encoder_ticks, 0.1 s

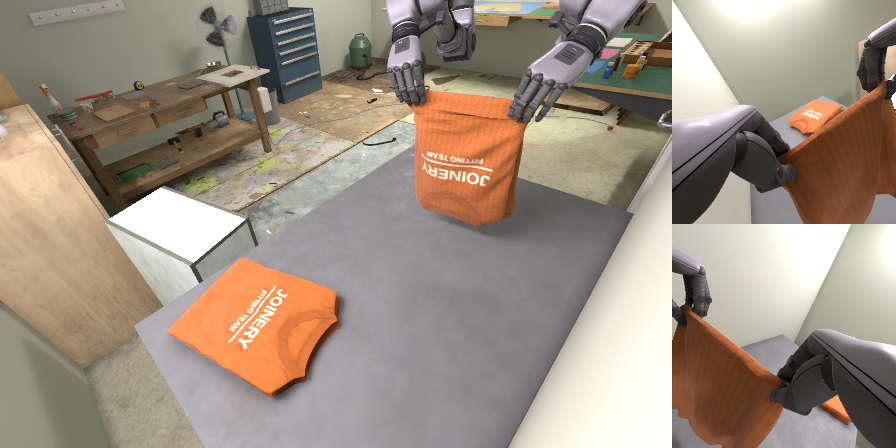R joints 38 -11 88 14 -83 -4, 663 -103 406, 8 32 -94, 95 26 17, 5, tips 16 32 125, 21 51 126, 5 52 127, -11 49 122, -28 48 110. L joints 38 -11 89 13 -82 -4, 664 108 404, 9 -31 -95, -95 25 -17, 6, tips 15 -31 125, 21 -52 126, 5 -51 128, -11 -49 122, -28 -48 109. Torso joints 675. Base. Camera 1408 206 696, -59 -49 -64, -57 82 -10
2479,1923,3055,2202,1107,2004,5,16,32,125,21,51,126,5,52,127,-11,49,122,-28,48,110,2476,1923,3055,2194,1113,2002,6,15,-31,125,21,-52,126,5,-51,128,-11,-49,122,-28,-48,109,675,0,0,2048

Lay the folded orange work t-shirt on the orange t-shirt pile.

2479,1924,3055,2203,1107,2004,0,19,65,112,19,32,118,5,41,121,-10,47,121,-29,48,110,2476,1924,3055,2194,1113,2003,0,19,-64,111,19,-32,117,5,-39,121,-11,-46,121,-28,-48,109,675,4,-24,2064
